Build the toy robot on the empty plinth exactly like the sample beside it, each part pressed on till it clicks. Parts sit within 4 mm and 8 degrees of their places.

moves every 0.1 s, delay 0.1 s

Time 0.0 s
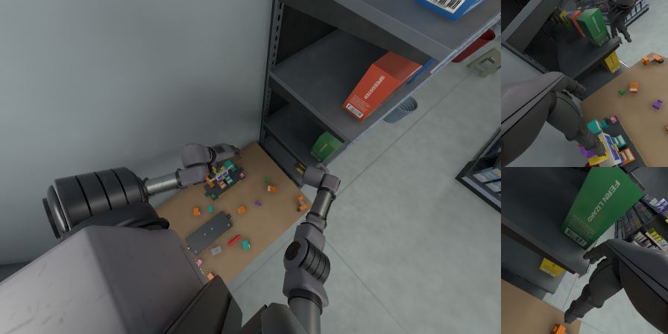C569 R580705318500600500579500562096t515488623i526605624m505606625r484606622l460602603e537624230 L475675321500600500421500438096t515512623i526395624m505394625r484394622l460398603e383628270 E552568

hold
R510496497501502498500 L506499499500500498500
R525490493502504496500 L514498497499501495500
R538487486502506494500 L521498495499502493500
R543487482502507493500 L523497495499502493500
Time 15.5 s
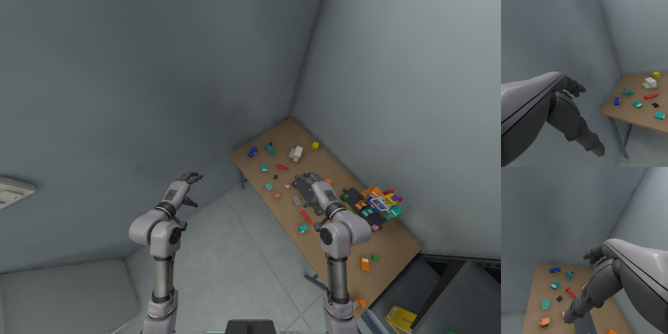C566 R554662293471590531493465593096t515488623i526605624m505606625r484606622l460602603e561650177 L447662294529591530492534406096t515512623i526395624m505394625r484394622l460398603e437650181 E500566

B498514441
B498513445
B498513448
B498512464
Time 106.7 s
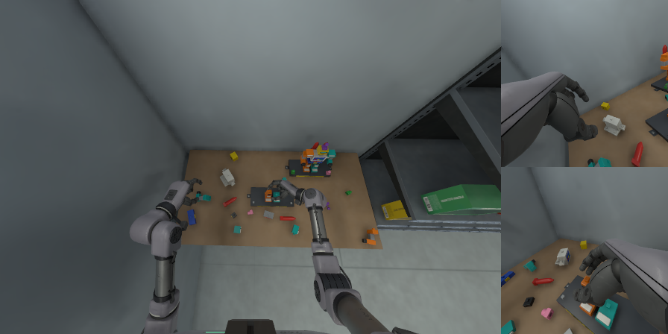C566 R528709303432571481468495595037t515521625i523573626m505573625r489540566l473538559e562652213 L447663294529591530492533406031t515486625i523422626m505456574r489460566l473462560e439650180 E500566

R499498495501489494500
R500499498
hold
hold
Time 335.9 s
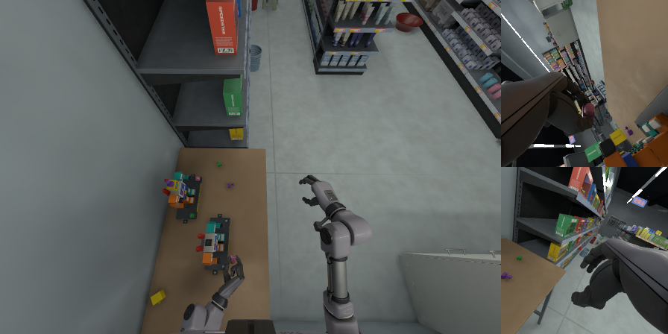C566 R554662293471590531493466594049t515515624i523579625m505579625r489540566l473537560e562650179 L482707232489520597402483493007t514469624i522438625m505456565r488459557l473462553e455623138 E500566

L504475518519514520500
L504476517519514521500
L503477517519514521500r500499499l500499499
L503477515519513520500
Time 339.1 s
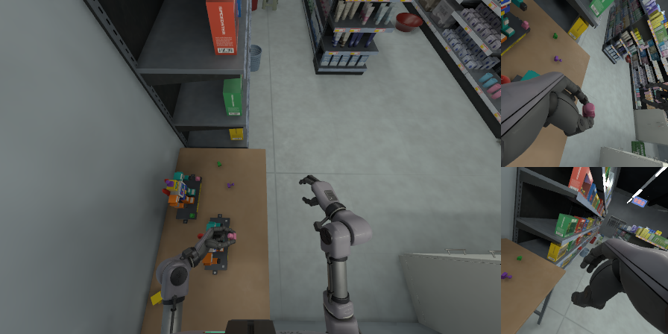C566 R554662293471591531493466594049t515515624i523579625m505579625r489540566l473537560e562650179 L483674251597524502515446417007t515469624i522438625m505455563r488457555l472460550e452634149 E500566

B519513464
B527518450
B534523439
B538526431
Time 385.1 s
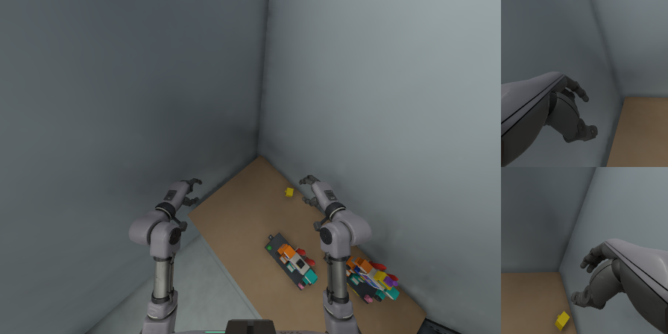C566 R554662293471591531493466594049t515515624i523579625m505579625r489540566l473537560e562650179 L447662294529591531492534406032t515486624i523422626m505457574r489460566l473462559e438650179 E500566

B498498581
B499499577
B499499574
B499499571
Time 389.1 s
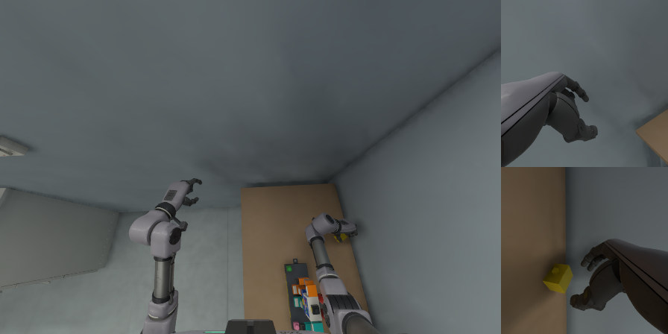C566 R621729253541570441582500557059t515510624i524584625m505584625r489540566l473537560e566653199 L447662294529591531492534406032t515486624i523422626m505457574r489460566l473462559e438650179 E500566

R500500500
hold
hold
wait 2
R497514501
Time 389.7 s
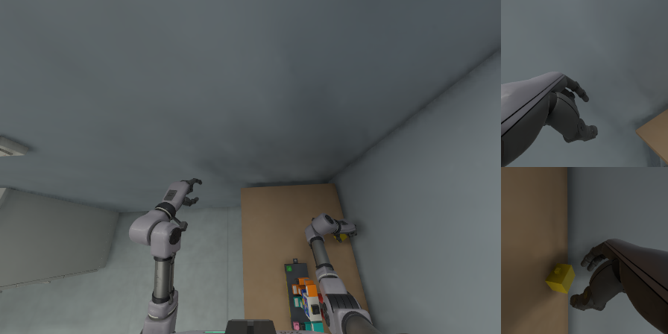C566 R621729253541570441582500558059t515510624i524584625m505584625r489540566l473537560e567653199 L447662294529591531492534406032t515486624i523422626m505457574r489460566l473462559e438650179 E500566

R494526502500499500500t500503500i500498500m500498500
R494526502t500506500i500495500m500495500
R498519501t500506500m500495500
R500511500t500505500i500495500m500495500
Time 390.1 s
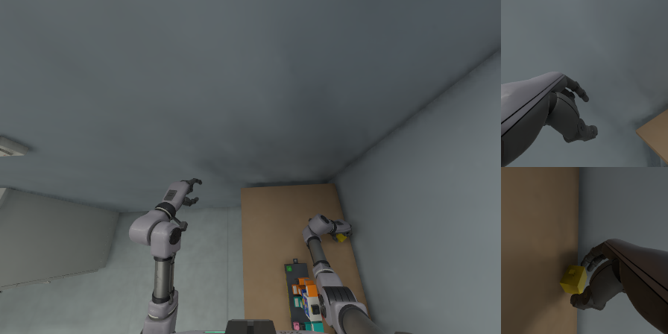C566 R619738254542570442581500558052t515513624i524581625m505581625r489540566l473537560e565653206 L447662294529591531492534406032t515486624i523422626m505457574r489460566l473462559e438650179 E500566

Rt500504500i500495500m500495500
Rt500504500i500495500m500495500
Ri500495500m500495500
Rt500499500i500495500m500495500
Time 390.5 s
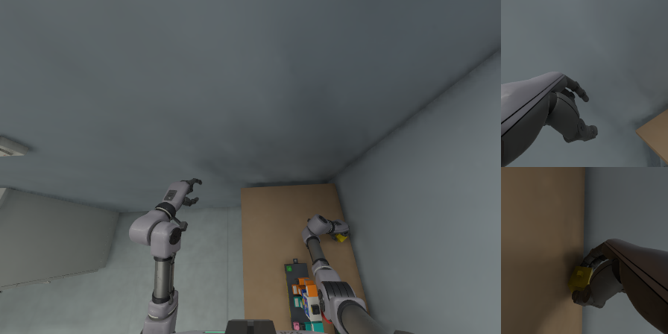C566 R619739254542570442581500558042t515518624i523575625m505575626r489540566l473537560e565653207 L447662294529591531492534406032t515486624i523422626m505457574r489460566l473462559e438650179 E500566

Rt500502500i500499500m500499500
Rt501509499i500498500m500498499r500500498l500500499
R500499500t501516497i500497499m500496498r500500497l500500497
R500490500t501515497i500495499m500494498r500500497
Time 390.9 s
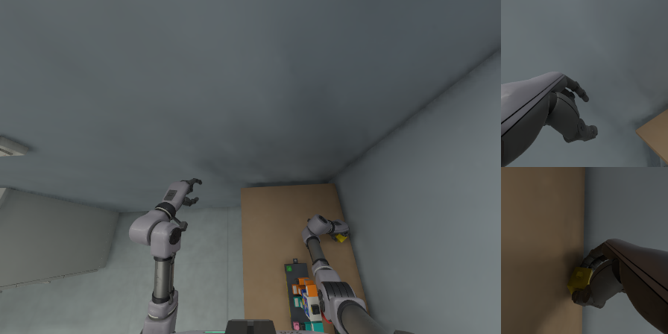C566 R619739254542570442581500558041t515518625i523574625m505574626r489540566l473537559e565653207 L447662294529591531492534406032t515486624i523422626m505457574r489460566l473462559e438650179 E500566

R499479501501499501500t501515498i499492499m500491498r500500497l500500497
R494466505502495504500r500500497l500500498
R488458509503492507500r500500497l500500498
R484455513504489509500t501515497m500492498r500500497l500500498
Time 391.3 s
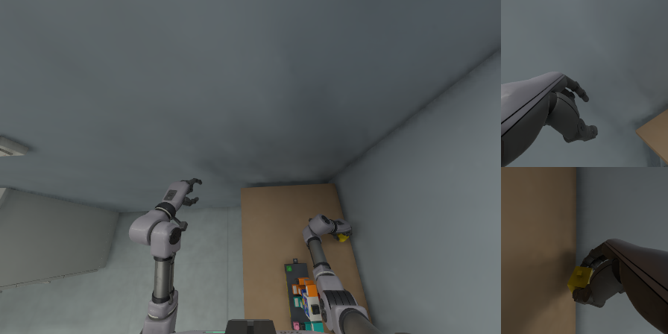C566 R618732255542572444579501561039t515519625i523574626m505573625r489540562l473538556e565653199 L447662294529591531492534406032t515486624i523422626m505457574r489460566l473462559e438650179 E500566

R481455515504488511500
R480454516504487512500r500501497l500501498
R480455516505487511500
R481455516505487511500
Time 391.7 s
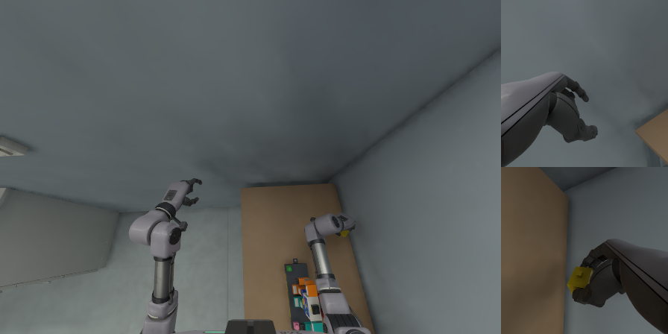C566 R609711262538582457565509575039t515519625i523573626m505573626r488541558l473538553e564651185 L447662294529591531492534406032t515486624i523422626m505457574r489460566l473462559e438650179 E500566

R480455516505487512500r500501499l500501499
R481456517504487512500
R481456517504487512500
R482456517505487512500r500501499l500501499
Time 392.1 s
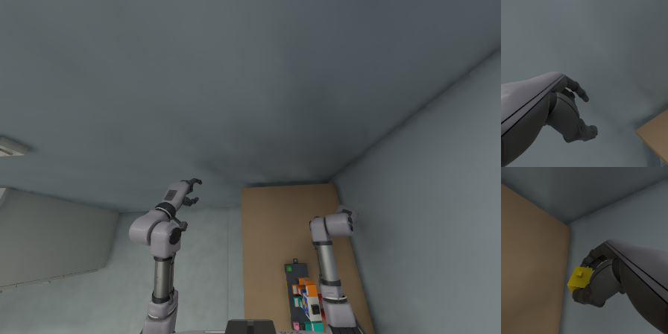C566 R602695268532589468550512586039t515519625i523573626m505573626r488542556l472539552e565650182 L447662294529591531492534406032t515486624i523422626m505457574r489460566l473462559e438650179 E500566

R484460514505488511500
R489474509503492507500
hold
hold
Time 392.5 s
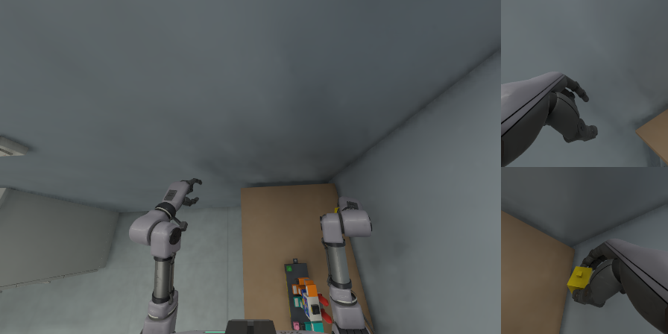C566 R595679274523595479534512593039t515519625i523573626m505573626r488543555l472540551e569650184 L447662294529591531492534406032t515486624i523422626m505457574r489460566l473462559e438650179 E500566

hold
hold
hold
B498502497
B494506487
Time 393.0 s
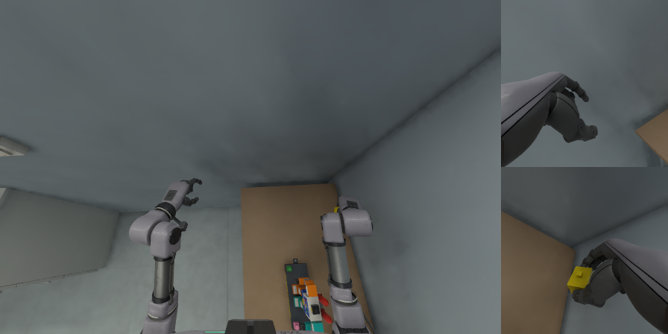C566 R595679274523595479533513593039t515519625i523573626m505573626r488543555l472540551e569650184 L447662294529591531492534406032t515486624i523422626m505457574r489460566l473462559e438650179 E500566

B488513471
B482521456
B476528443
B472532433
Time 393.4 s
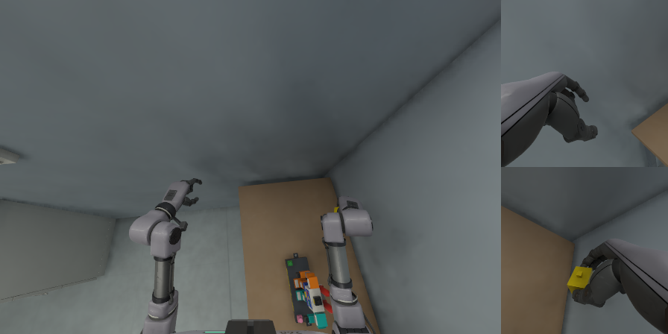C566 R595679275523595479534513593039t515519625i523573626m505573626r488543555l472540551e568650181 L447662294529591531492534406032t515486624i523422626m505457574r489460566l473462559e436650179 E500566

B470535426
B469536424
B470535427
B471534431
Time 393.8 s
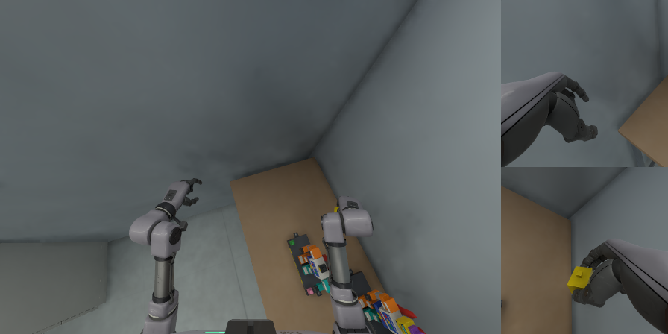C566 R595679274522595479534513593039t515519625i523573626m505573626r488543555l472540551e570650184 L447662294529591531492534406032t515486624i523422626m505457574r489460566l473462559e438650179 E500566

B475529440
B480523451
B486516465
B492509481
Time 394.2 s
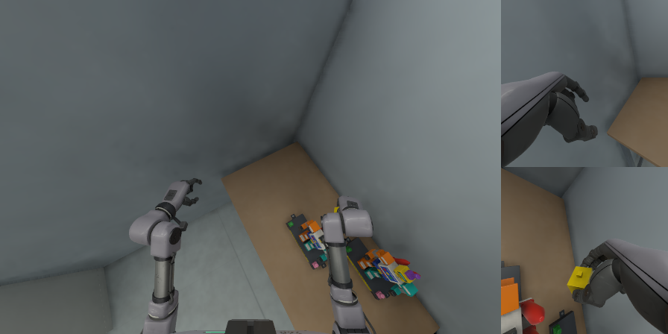C566 R595679274523595479534513593039t515519625i523573626m505573626r488543555l472540551e569650183 L447662294529591531492534406032t515486624i523422626m505457574r489460566l473462559e438650179 E500566

B496502490
B494495487
B487490472
B479486456
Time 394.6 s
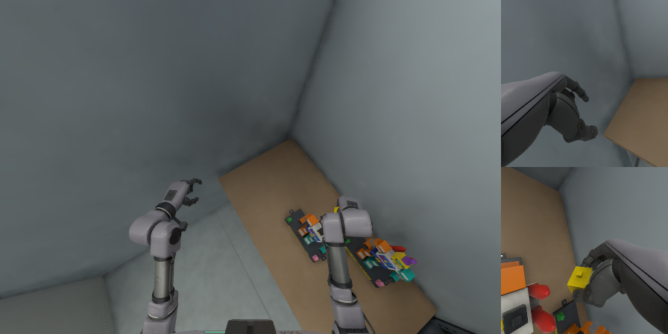C566 R595679275523595479534513593039t515519625i523573626m505573626r488543555l472540551e570650182 L447662294529591531492534406032t515486624i523422626m505457574r489460566l473462559e439650179 E500566

B473482443
B469480434
B465478428
B464478426
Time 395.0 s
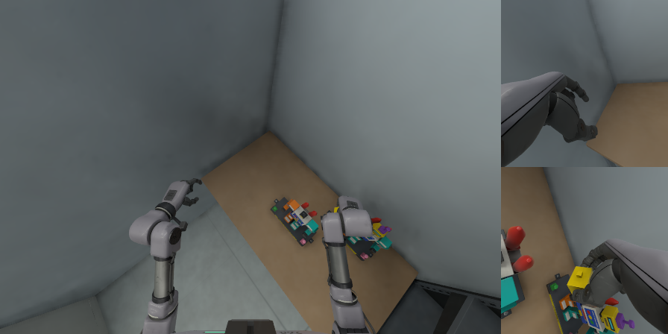C566 R595679275523595479534513593039t515519625i523573626m505573626r488543555l472540551e571650180 L447662294529591531492534406032t515486624i523422626m505457574r489460566l473462559e439650179 E500566

B464478426
B466479430
B471481439
B476485450
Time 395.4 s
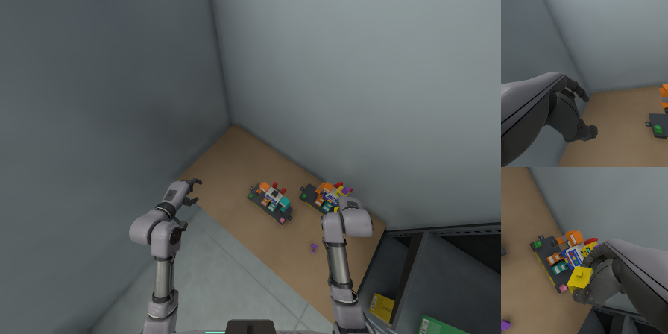C566 R595679274523595479534513593039t515519625i523573626m505573626r488543555l472540551e570650184 L447662294529591531492534406032t515486624i523422626m505457574r489460566l473462559e438650179 E500566

B482489462
B490493478
hold
hold
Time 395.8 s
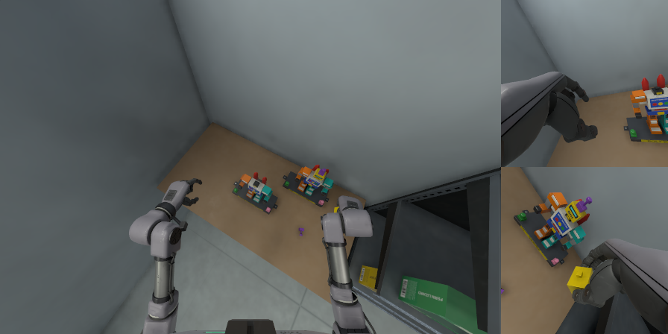C566 R595679274523595479534513593039t515519625i523573626m505573626r488543555l472540551e570650184 L447662294529591531492534406032t515486624i523422626m505457574r489460566l473462559e438650179 E500566

hold
hold
hold
hold
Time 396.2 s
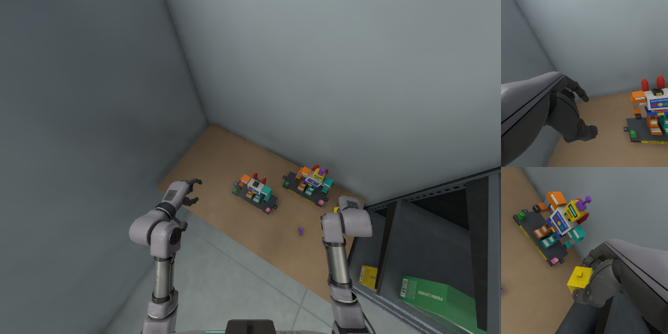C566 R595679274523595479534513593039t515519625i523573626m505573626r488543555l472540551e569650184 L447662294529591531492534406032t515486624i523422626m505457574r489460566l473462559e438650179 E500566

R492520496493492505500
R484539492486484510500
R480548488483480512500
R478547486483479514500
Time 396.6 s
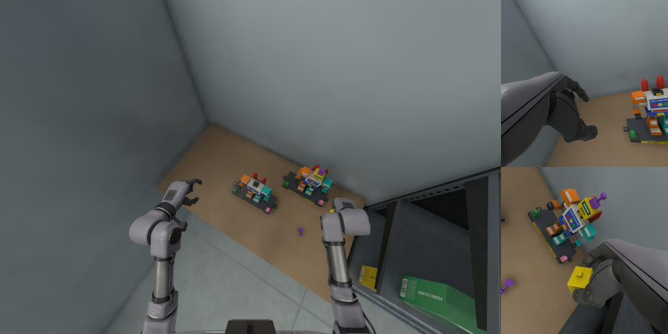C566 R591687273519594472522524595039t515519625i523573626m505573626r488543555l472540551e570650184 L447662294529591531492534406032t515486624i523422626m505457574r489460566l473462559e438650179 E500566

R477545483484479516500t500515497m500493498
R476542481486479517500
R475540478487480519500
R474537477489481520500
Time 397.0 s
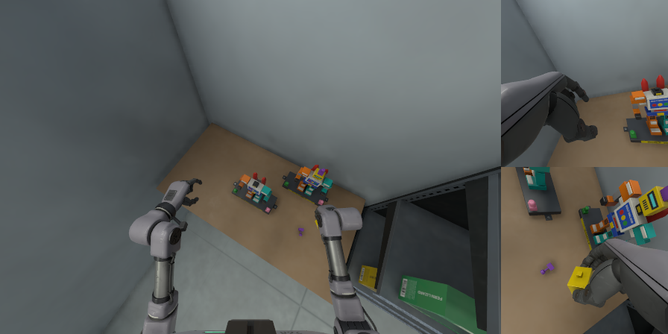C566 R580708264510588454482547586039t514519624i523573626m505574626r488543555l472540551e572650187 L447662294529591531492534406032t515486624i523422626m505457574r489460566l473462559e438650179 E500566

R474533476491481521500
R472529475492482523500
R471526474494483525500
R472522475496484526500
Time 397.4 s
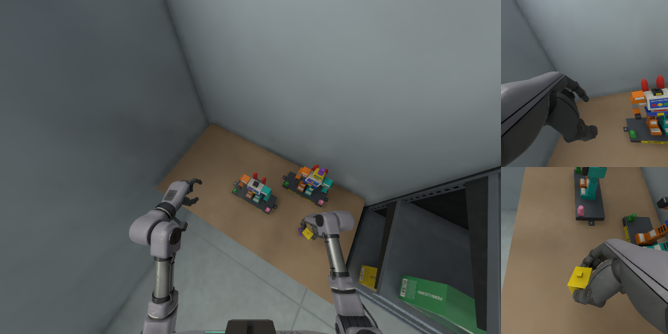C566 R568721253497582443445546570039t514519624i523573626m505574626r488543555l472540551e573650189 L447662294529591531492534406032t515486624i523422626m505457574r489460566l473462559e438650179 E500566

R472519475499486527500
R471515477500489527500
R471513478502491528500
R473513481504494527500
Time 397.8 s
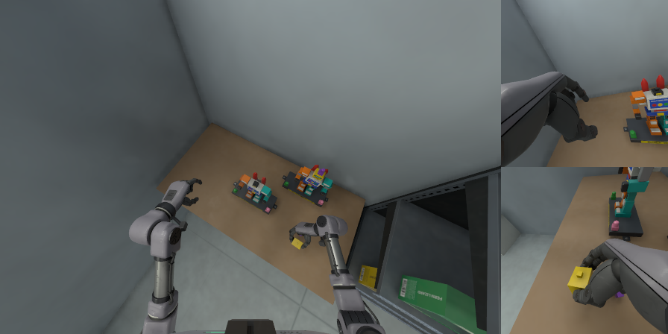C566 R555729243478576439420521556039t514519624i523573626m505574626r488543555l472540551e575651191 L447662294529591531492534406032t515486624i523422626m505457574r489460566l473462559e438650179 E500566

R483518488503497519500
R492522494502499509500
R497519500501500503500
R499512500t503515497i500492498
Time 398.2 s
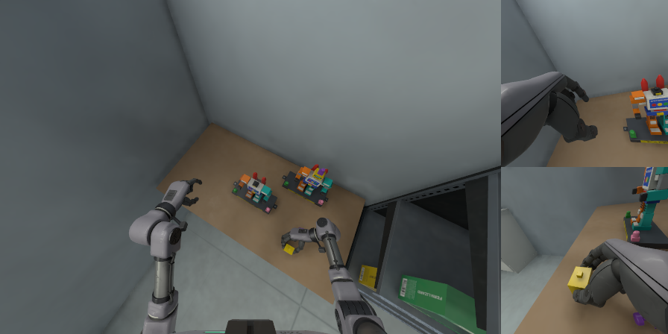C566 R549735239464572441415500552039t514519624i523573626m505574626r488543555l472540551e574651196 L447662294529591531492534406032t515486624i523422626m505457574r489460566l473462559e438650179 E500566

hold
R501502500
hold
hold
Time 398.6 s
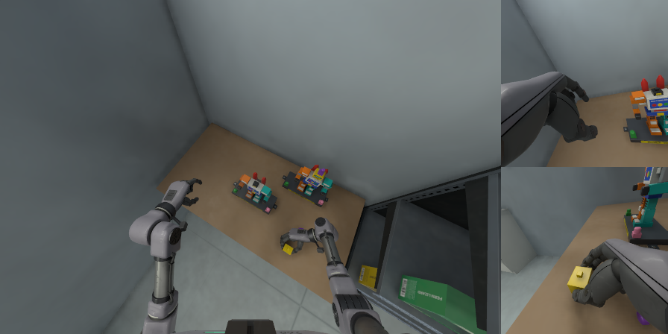C566 R548738239463572441415500553039t515519624i523573625m505574625r488543555l472540551e573652199 L447662294529591531492534406032t515486624i523422626m505457574r489460566l473462559e438650179 E500566

Rt501511498i500494499m500495499
Rt500504500i500498500m500498500
Rt500499500i500501500m500501500
hold
Ri500501500m500501500
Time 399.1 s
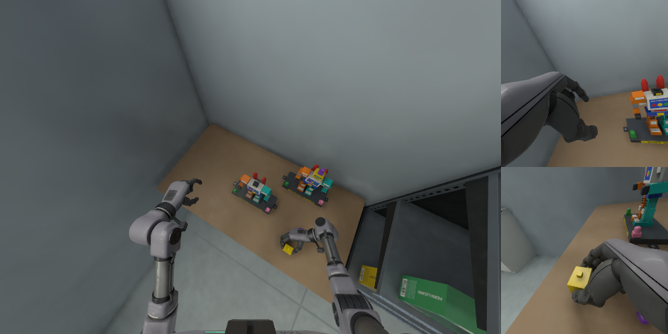C566 R549738239464572441415500553043t515517625i523575625m505575626r488543555l472540551e573652199 L447662294529591531492534406032t515486624i523422626m505457574r489460566l473462559e438650179 E500566

Rt500499500i500501500m500501500
Rt500497500i500503500m500503500
Rt500495500i500505500m500505500r500499503l500499502
Rt500497500i500504500r500499505l501498505
Ri500502500r500499505l501498506
R500498501r500499506l500499505
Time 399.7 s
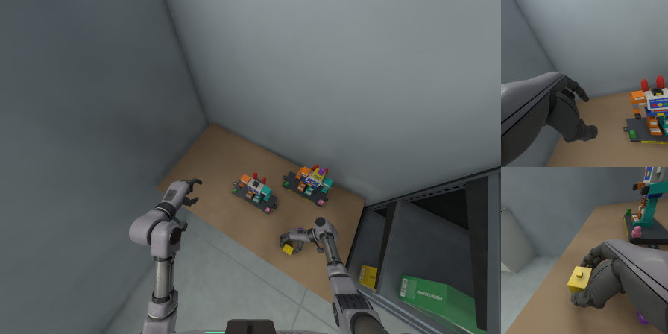C566 R549738239464572441415500553051t515513625i523579625m505580626r488542558l473539553e573652199 L447662294529591531492534406032t515486624i523422626m505457574r489460566l473462559e438650179 E500566

R502488504t500496500i500504500m500504500r500499505l500500503
R504478507502500499500r500499504l500500502
R504476505510500494500
R502477501517500489500r500500501
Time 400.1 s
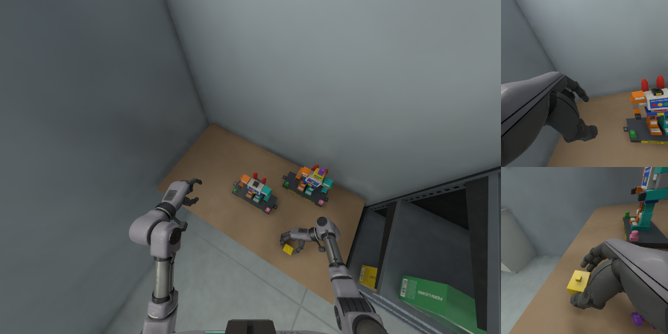C566 R550733241465574443415500552058t515510625i524583625m505584626r489540565l473538559e575651192 L447662294529591531492534406032t515486624i523422626m505457574r489460566l473462559e438650179 E500566

R498482497522500487500i500501500r500500501
R497486496524500486500
R496489496525500486500
R497491495524500486500
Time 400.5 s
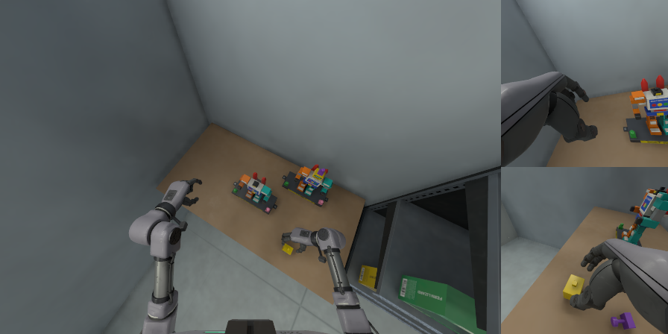C566 R550726241482594470415500552059t515509625i524584625m505584626r489540566l473538559e572646171 L447662294529591531492534406032t515486624i523422626m505457574r489460566l473462559e438650179 E500566

R497495496522500487500
R498501497518500489500
R499507498511500493500
R500509499
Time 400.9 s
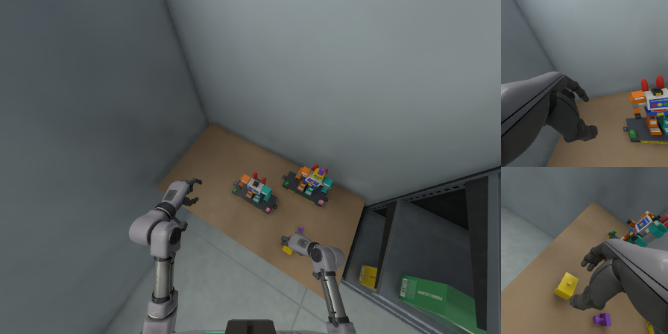C566 R550725241497600496415499552060t515509625i524584625m505584626r489540566l473538559e564642161 L447662294529591531492534406032t515486624i523422626m505457574r489460566l473462559e438650179 E500566

R500506500501500499500
hold
hold
hold
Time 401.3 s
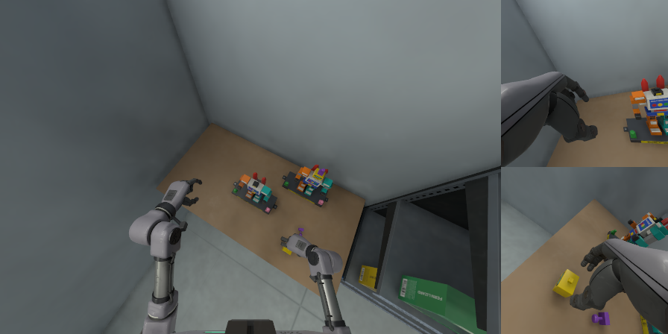C566 R550727241500600500415500552060t515509625i524584625m505584626r489540566l473538559e562642160 L447662294529591531492534406032t515486624i523422626m505457574r489460566l473462559e438650179 E500566

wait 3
R497514495
R495527491t500501500i500498500m500498500
R495528492501501500500t500504500i500495500m500494500
R498521497
